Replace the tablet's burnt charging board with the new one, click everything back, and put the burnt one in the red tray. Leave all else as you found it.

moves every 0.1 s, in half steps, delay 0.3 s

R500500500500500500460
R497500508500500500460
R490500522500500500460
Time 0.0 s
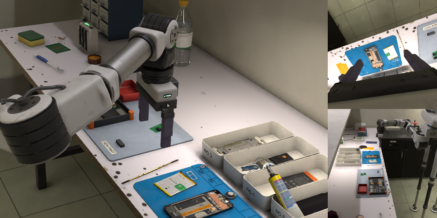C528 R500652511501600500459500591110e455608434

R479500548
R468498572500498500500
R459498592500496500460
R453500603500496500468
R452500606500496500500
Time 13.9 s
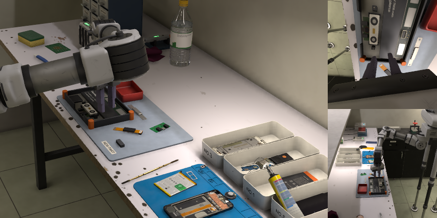C528 R466687602502600498566500575030e484611519

R489512509
hold
hold
hold
R499510498
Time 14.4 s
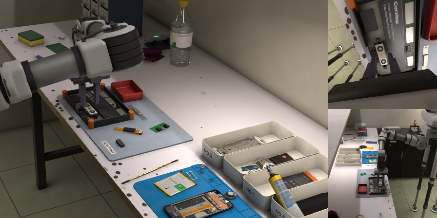C528 R452689612499600501587500549030e481611529

R499518498
R499520498500502500500
R499514498
hold
R502504499
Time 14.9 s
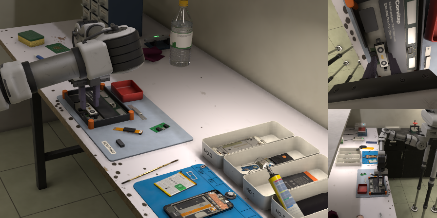C528 R452692612499600501587500549030e481612529

R502502499500500500470
hold
hold
hold
R500500500
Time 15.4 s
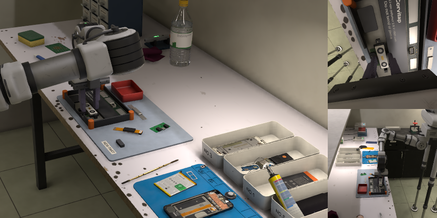C528 R452693611499600501587500549029e481613529

R500494500
R500488500
R500480500
R500480500
hold
hold
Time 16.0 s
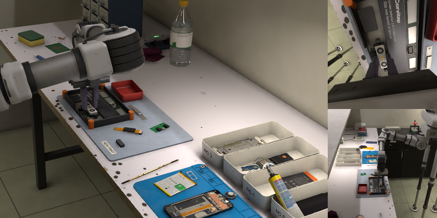C528 R452692611499600501587500549021e481612529

R500498500
hold
hold
hold
R503492492
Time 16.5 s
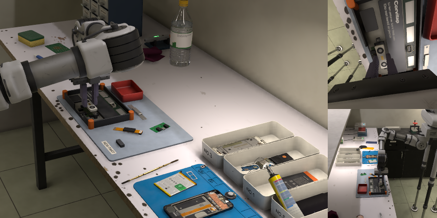C528 R452689611499600501587500549021e481611528

R508486479
R519486453
R528492429
R536496411
R539500403497498499500
R540504400
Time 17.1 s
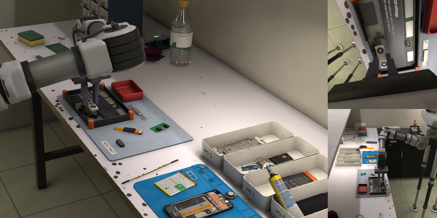C528 R454687607500600501587500549021e482609523

R537512408
R524530440
R512546471
R503542492
R500524500500500500510
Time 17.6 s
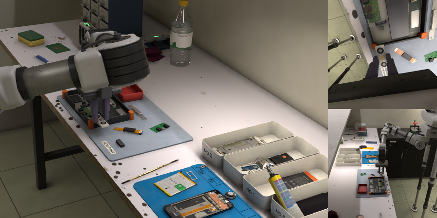C528 R464688583500600500587500550021e485606498

R498508501500500500508
R500502500
hold
hold
hold
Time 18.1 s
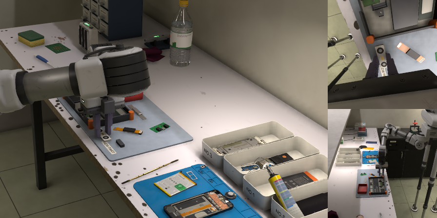C528 R465696579500600500587500550021e485610496

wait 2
R499486503
R496470506500496500500
R487460521500472500500
R475462539500446500516
R469478550500426500500
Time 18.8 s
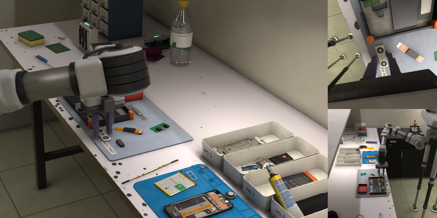C528 R465694579500600500587500550029e485609496

R468492553500416500500
R467500551500412500500
R466500552501412502500
R466500552501412502500
R467500551500412500500
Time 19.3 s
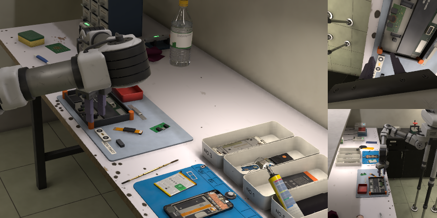C528 R459688590500600500546500589045e485609505

R466502554500412500500
R466504552500418500500
R473508540500442500500
R483512527500470500500
R492512512
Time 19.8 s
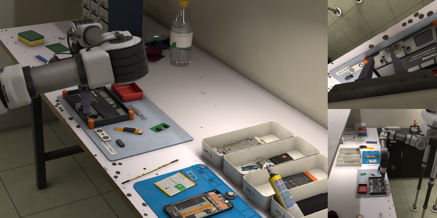C528 R451688602500600500477500597045e484614520

hold
hold
hold
R500514500
R500528500501498502500
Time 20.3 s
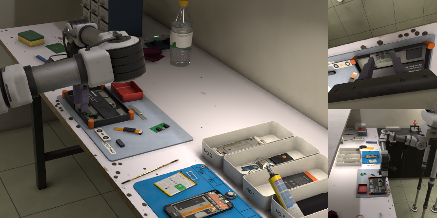C528 R446690608500600500451500587045e483616527

R500526500
R502514499
hold
R500502500
R500500500500500500460
R500500500500500500460
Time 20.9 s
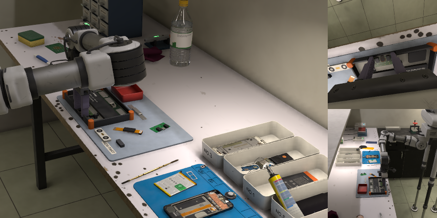C528 R447694608499600501450499587045e483619528

R500500500500500500460
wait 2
R500500500500500500490
R500498500500500500490
R500494500500500500490
R501486502
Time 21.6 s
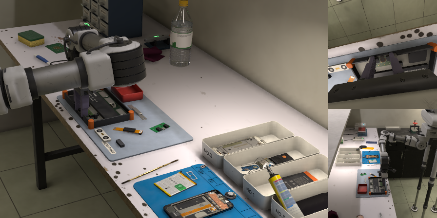C528 R447694608499600501450499587037e483619528

R503468503
R509454511500502500500
R531464537
R552486565500502500500
R566500578499504498500
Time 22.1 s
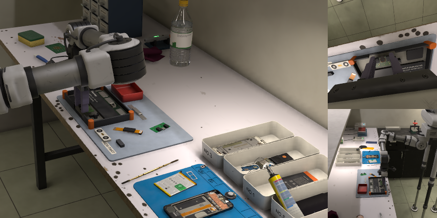C528 R447690609499600501450499587037e483617527

R567502580499506498500
R567500580
R567502580499504498500
R563502575
R557502567501504497500
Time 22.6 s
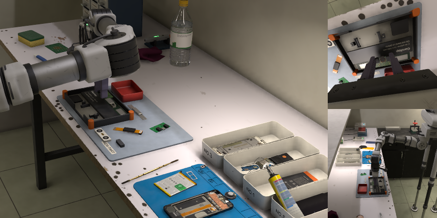C528 R461686626499600500454500589037e479618537

R543504549
R527506532
R513504514
R504502505
hold
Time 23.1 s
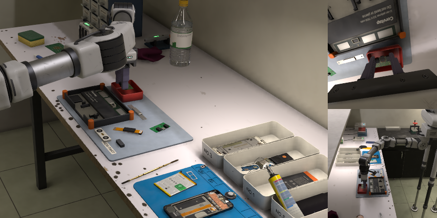C528 R475687643500600500456500590037e471622553

hold
R501510502498502501500
R503520503
R503528503
R503530501
R500526500
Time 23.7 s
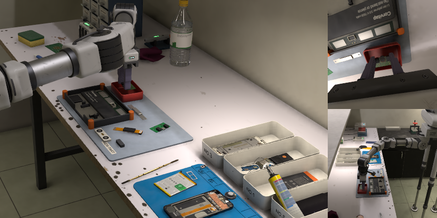C528 R476688644500600500457500590037e469624555

R500518500
R500510500
R500506500500500500510
R500506500500500500508
hold
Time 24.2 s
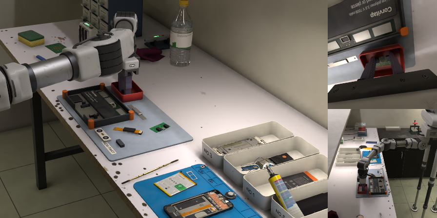C528 R477694645500600500457500590037e469627556

hold
hold
R500502500
hold
hold
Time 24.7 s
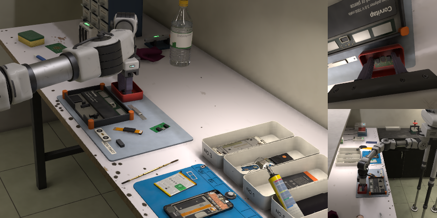C528 R477695645500600500457500590045e469627556

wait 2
R500490500
R500474500
R502446499
R507432491500504500500
R522450460500522500500
R541480428500540500500
R554498412500556500500
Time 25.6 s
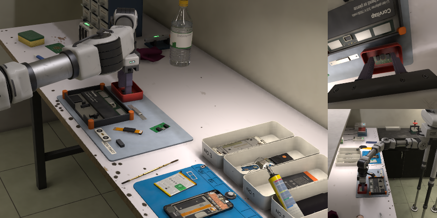C528 R477690645500600500457500590045e469625555

R553500410500564500500
R551500411500570500500
R551498411500570500500
R553500410500570500500
R553500410500570500500
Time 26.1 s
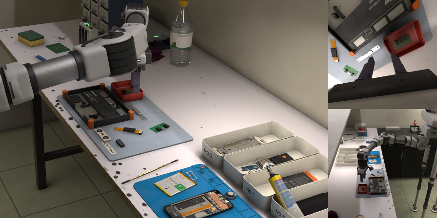C528 R487683627500600500493500600045e479619538

R553500410500568500500
R552502413499564498500
R542520425497548499500
R531536445498530501500
R518542471500514500500
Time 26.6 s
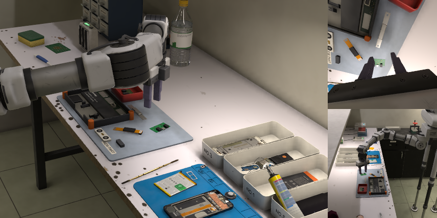C528 R500683604500600501553499585045e485615516

R508534488
R499520498
hold
hold
hold
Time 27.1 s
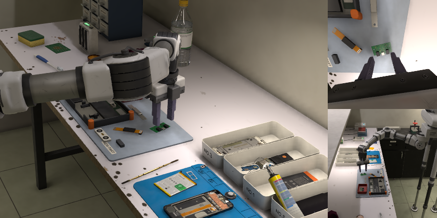C528 R507691592500600500573500569045e487617506

R501506502
R502512504
R502518504
R501518502
R501514502
R500508500500500500460
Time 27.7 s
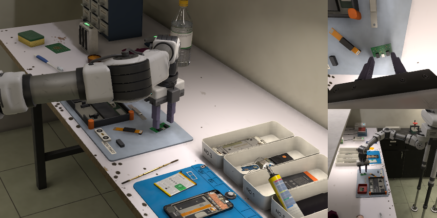C528 R507693592500600500573500569045e487618506

R500504500500500500460
R500502500500500500460
R500500500500500500460
R500500500500500500490
R500500500500500500490
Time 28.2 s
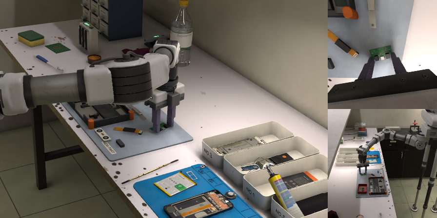C528 R507696592500600500573500569042e487620507

R500498500500500500490
R498486501
R493474503500502500500
R473466507500516500500
R447466514500534500500
R428476520500556500500
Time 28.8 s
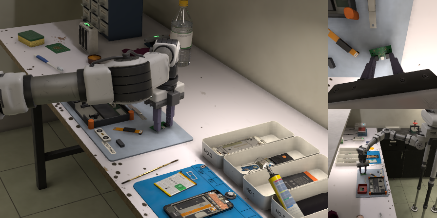C528 R507695593500600500573500569037e487619507

R417490525500572500500
R416498523500580500500
R416500523500582500500e491470524
R416500523502582499500
R416500523502582499500
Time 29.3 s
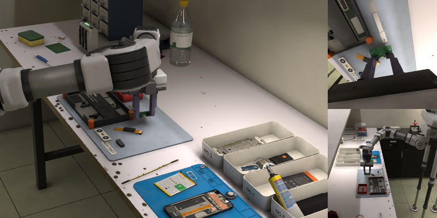C528 R491688597500600500595500531037e486613509

R418500522500582500500
R418500522501582502500
R417498525501582502500
R416500523500580500500e487490540
R416500523500570500500e491506541
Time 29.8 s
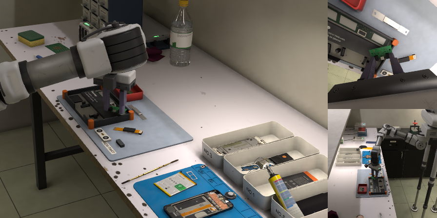C528 R469688602500600500591500460037e483606516

R422504521502556499500e491506539
R447512514502534499500e493506529
R473518507500514500500e495506519
R493516503
hold
